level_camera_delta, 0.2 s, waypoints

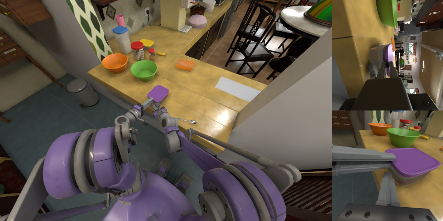R -88 622 425, -44 44 78, 87 0 49, 0. L -95 571 428, 52 25 82, 13 -97 21, 9. Camera 639, 0 85 52, 100 0 0

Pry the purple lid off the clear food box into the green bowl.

R502499502501501500500 L499500498499500500491
